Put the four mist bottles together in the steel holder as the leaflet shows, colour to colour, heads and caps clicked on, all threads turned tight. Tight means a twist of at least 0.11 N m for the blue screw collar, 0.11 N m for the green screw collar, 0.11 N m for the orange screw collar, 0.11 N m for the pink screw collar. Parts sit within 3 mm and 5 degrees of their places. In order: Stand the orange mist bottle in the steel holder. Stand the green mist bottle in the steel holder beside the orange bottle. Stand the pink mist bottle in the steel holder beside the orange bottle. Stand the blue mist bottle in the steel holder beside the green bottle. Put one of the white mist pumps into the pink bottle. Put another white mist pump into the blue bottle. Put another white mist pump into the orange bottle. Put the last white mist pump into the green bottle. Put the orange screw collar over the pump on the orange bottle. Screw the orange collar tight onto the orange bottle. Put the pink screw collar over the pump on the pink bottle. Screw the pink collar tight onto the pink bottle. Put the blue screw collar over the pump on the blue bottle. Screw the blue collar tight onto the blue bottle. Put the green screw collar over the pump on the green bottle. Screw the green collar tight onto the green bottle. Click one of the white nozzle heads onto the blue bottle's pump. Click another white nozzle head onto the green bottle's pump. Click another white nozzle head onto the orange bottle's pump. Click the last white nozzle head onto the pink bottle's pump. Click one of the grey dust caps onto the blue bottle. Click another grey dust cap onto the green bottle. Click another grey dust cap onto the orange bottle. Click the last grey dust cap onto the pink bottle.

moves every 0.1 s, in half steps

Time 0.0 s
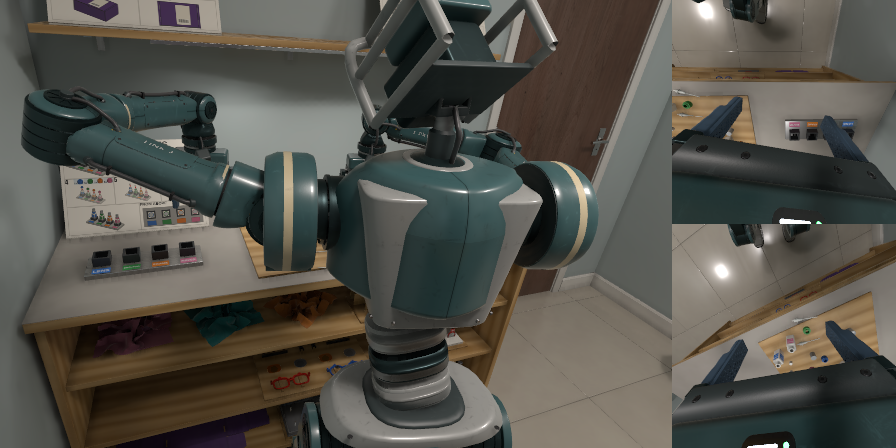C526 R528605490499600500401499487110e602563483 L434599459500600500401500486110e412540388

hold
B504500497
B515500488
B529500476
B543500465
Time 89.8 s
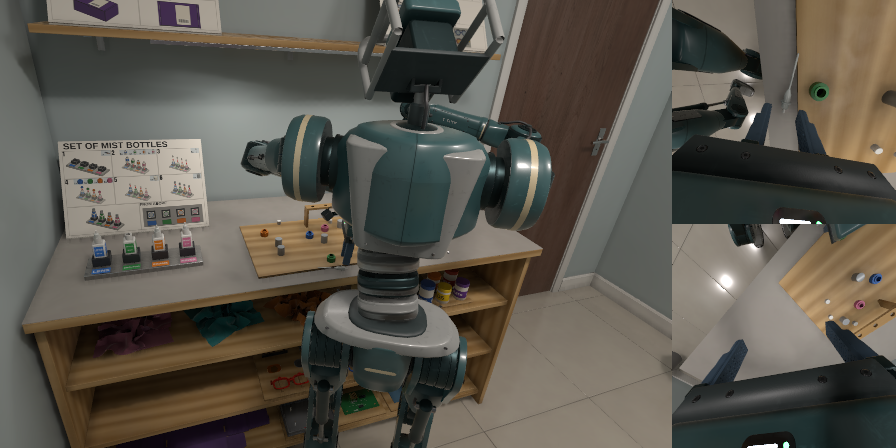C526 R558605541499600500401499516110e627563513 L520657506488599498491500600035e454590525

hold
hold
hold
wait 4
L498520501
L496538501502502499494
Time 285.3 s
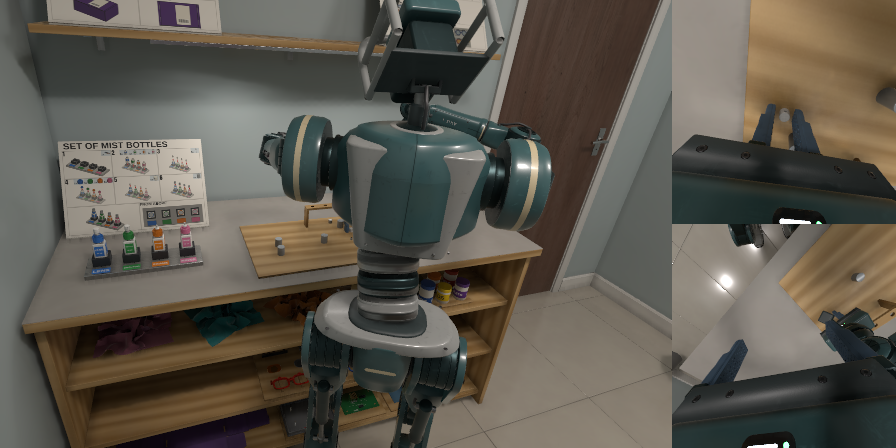C526 R558605541499600500401499516110e627564514 L526664568500600500407500464025e465585531

L500500500500500500475
hold
hold
hold
hold
hold
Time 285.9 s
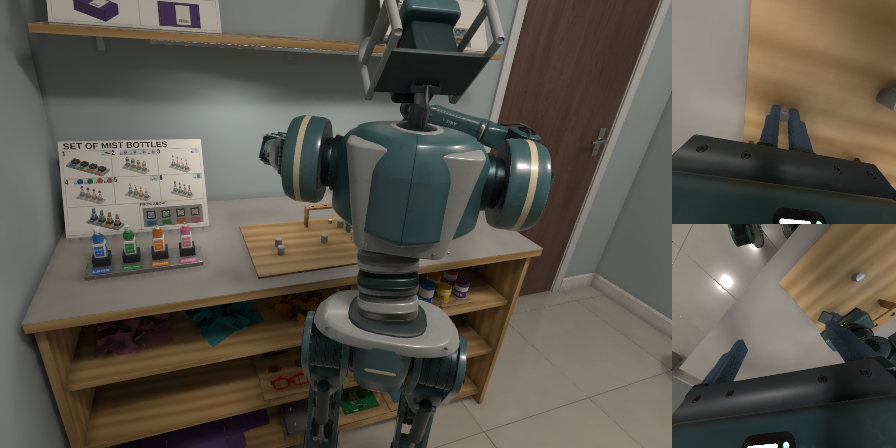C526 R558605541499600500401499517110e627564514 L526664568500600500407500464013e465585531

L477482492
L452464484
L426454472e421466475
L409458462e407464462
L393464454e397468447
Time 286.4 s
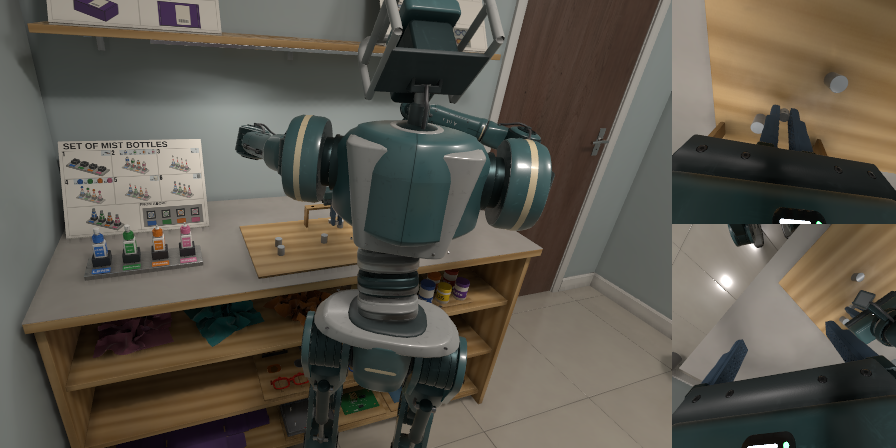C526 R558605541499600500401499516110e627564514 L509655561500600501407501464013e450579526

L381470449e392476429
L376474444498498501500e393474415
L374476444e403474406
L376476444
L374474444
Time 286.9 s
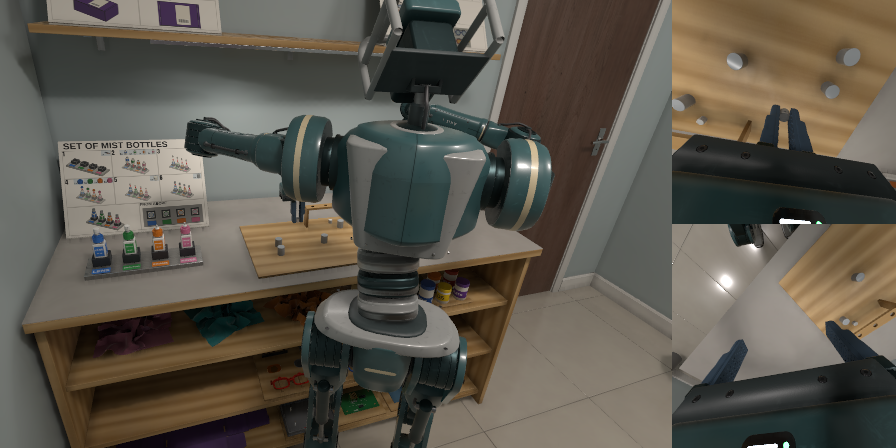C526 R558605541499600500401499517110e627564514 L477647546500600500407501464013e424572502

L376474446
L376476446
L374476444
L376476444
L376474446
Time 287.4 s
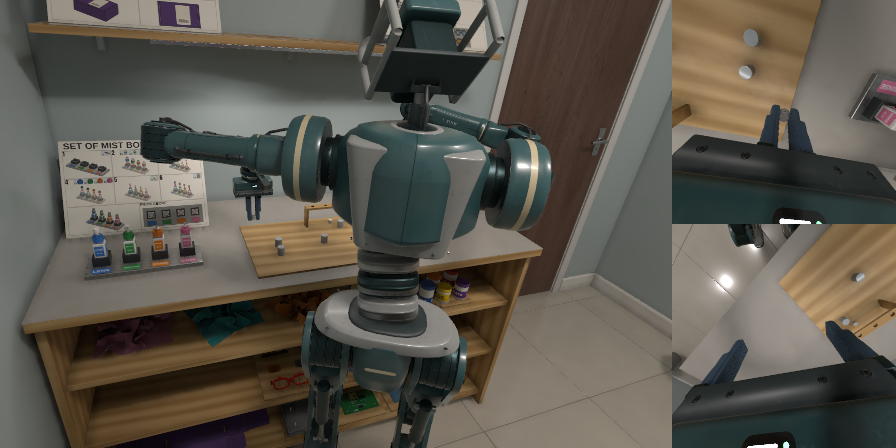C526 R558605541499600500401499516110e627564514 L444641531501600500407501464013e411567470

L376476446e491490389
L374476446e500498397
L376476446
L374474446501498502500
L377474448
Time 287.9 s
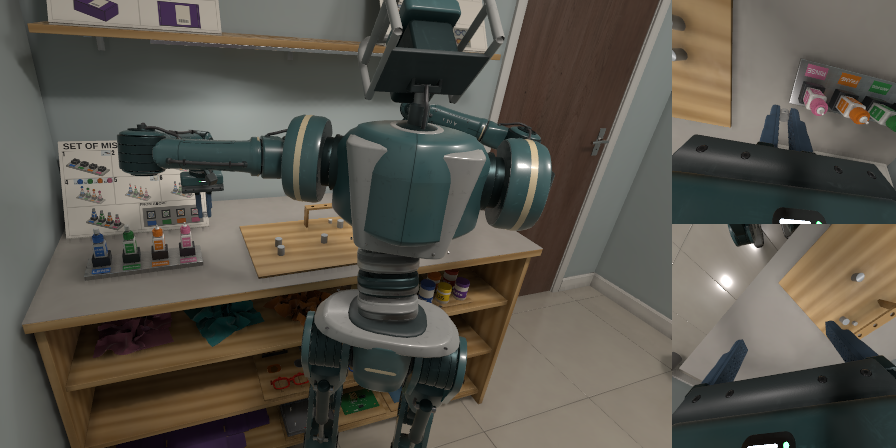C526 R558605541499600500401499516110e627564514 L412634516500600500407500463013e411565444

L383476448
L393480454e509500464
L407488460e505506480
L421496467
L449512478
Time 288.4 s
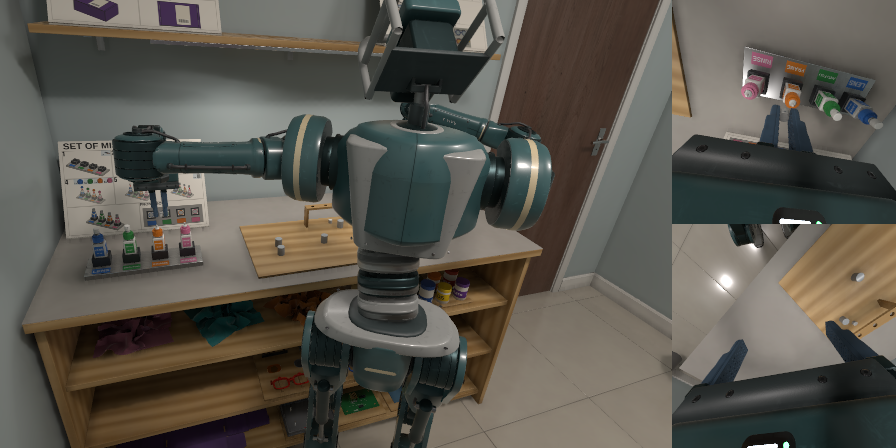C526 R558605541499600500401499516110e627564514 L387631505500600500407500463013e414564436

L477524490
L491522496
L496512499
hold
L500502500
hold
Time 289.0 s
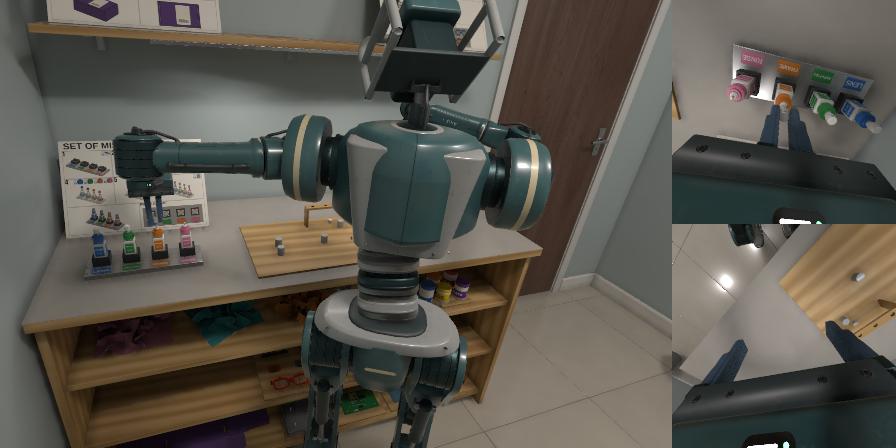C526 R558605541499600500401499516110e627564514 L385635504500600500407500463013e413565436

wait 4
L502502499
L504506499
L504508499
L502508499
L500506500
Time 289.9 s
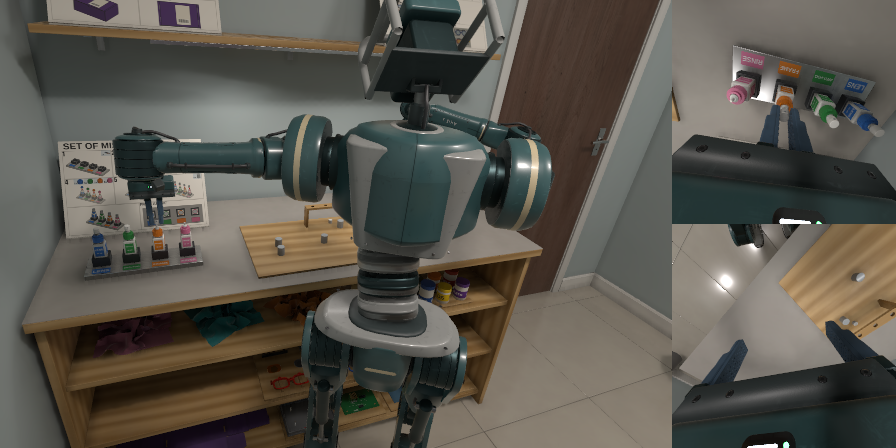C526 R558605541499600500401499516110e627564514 L385636504500600500407500463013e413565436

L499506502
hold
L499504502
L498504501
L500506500
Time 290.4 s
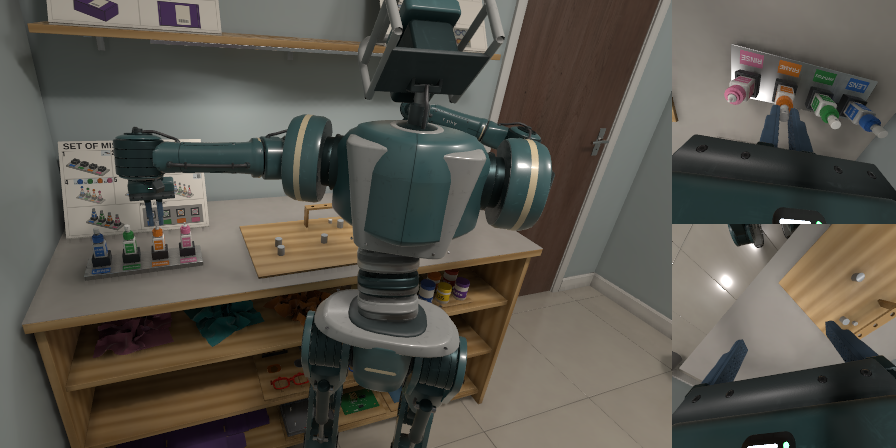C526 R558605541499600500401499516110e627564514 L385637504500600500407500463013e413565437

L502508499
L502510499
L500514500
L500516500500500500500
L500516500
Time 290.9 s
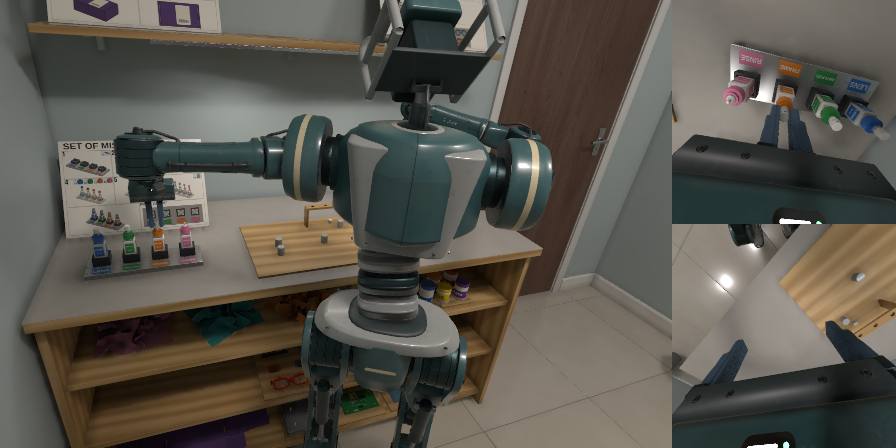C526 R558605541499600501401499516110e627564514 L385638504499600500407500462013e413565437

hold
L500512500
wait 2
L499506498
L499504498500500500514
hold
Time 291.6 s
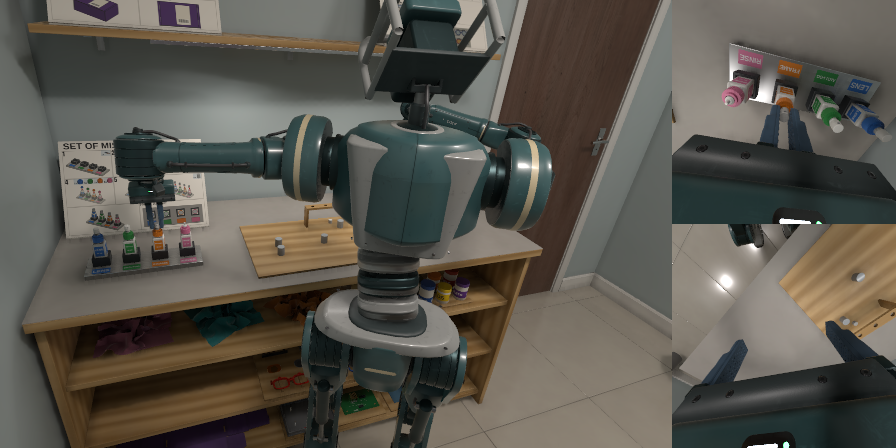C526 R558605541499600500401499517110e627564514 L385639504499600500407500462013e413565437

L500502500
hold
L502494501500500500504
L505474503
L514454507502500501500
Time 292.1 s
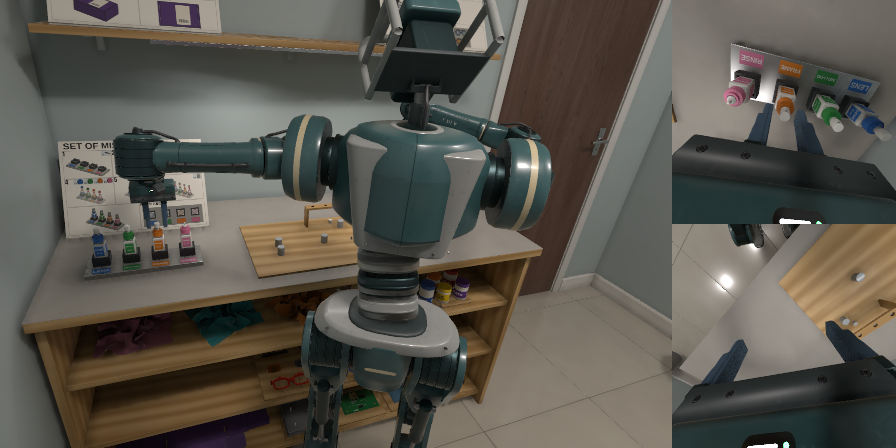C526 R558605541499600500401499517110e627564514 L386637504499600500407500462031e413564436

L546458525507500502500e503502489
L580478543509500504500e501508496
L604496557512502505500
L613510561514502505500
L618516564516500504500
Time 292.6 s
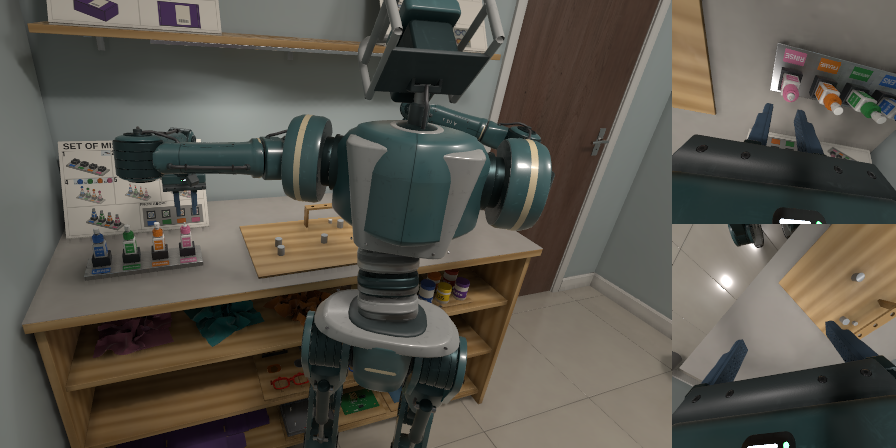C526 R558605541499600500401499517110e627564514 L406632516495599509407499463031e413565437

L620516563516500504500
L620514563516500504500e485512562
L618516564516500504500
L619514566516500504500
L620516563516500504500
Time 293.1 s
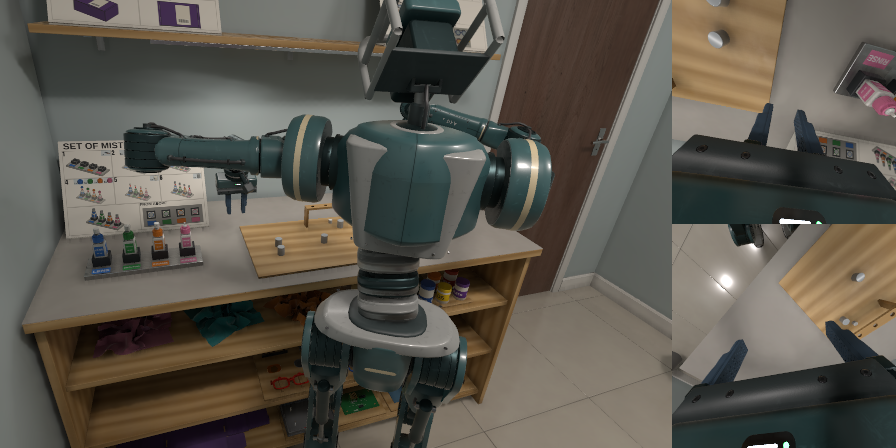C526 R558605541499600500401499516110e627564514 L437636534490597523407499463031e410566455

L618514564516500504500
L616514564516500504500
L618514564516500504500
L618514562516500504500
L618514564516500504500
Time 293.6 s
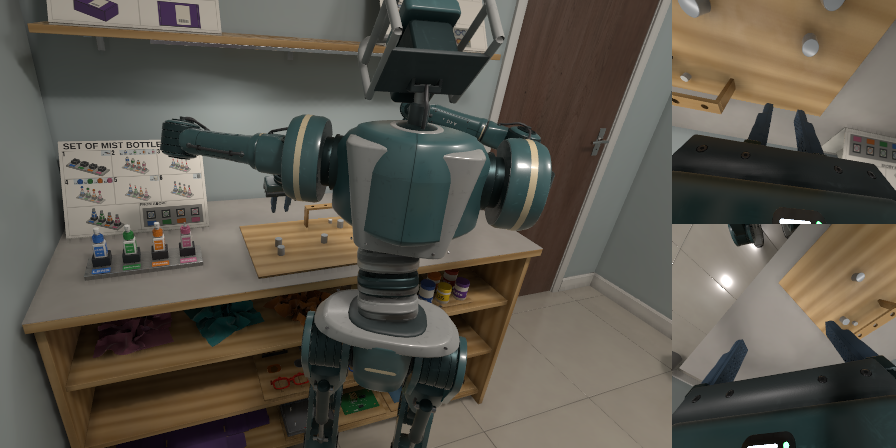C526 R558605541499600500401499516110e627564514 L468640551486592536407500463031e417570490

L618514564516500504500e579520628
L618512564516500504500e591516619
L618512564516502506500
L610514558514502505500
L599518553514502505500
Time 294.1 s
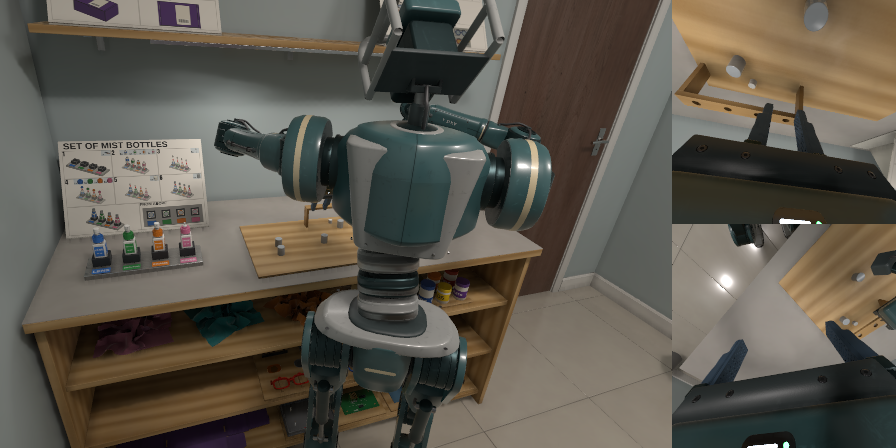C526 R558605541499600500401499516110e627564514 L499644568481585548407500464031e440576520

L573532541511500503500
L545544529507500502500e555524527
L518546522
L501536518
L495524512
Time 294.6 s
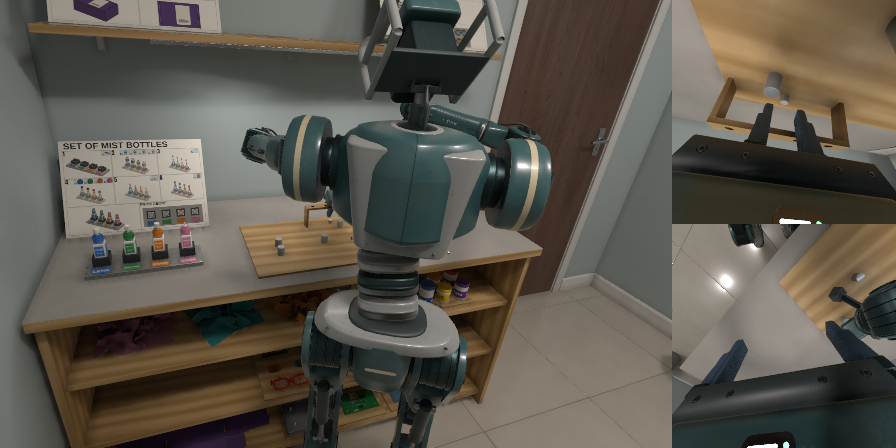C526 R558605541499600500401499516110e627564514 L510653576479582553407500464031e454582527

L495512505
L499504502502500499500
L498502501
hold
hold
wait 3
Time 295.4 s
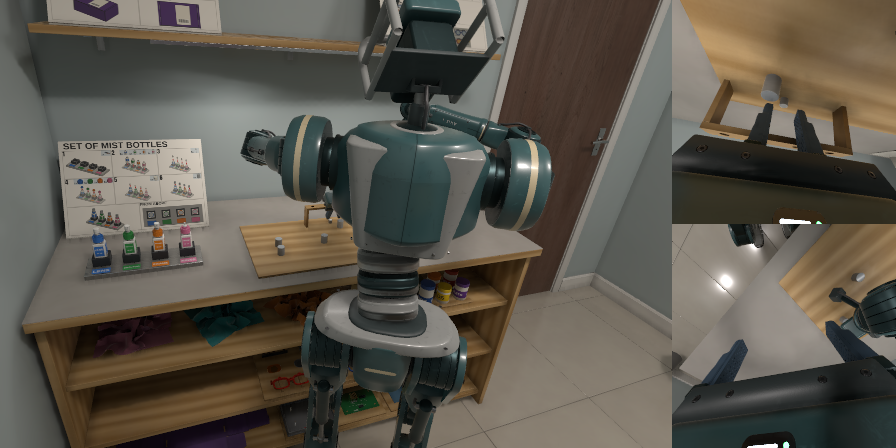C526 R558605541499600500401499516110e627564514 L509655577479582554407500464031e454583527

L497516511
L492530523500500500494
L492534523
L494526518
L498516509
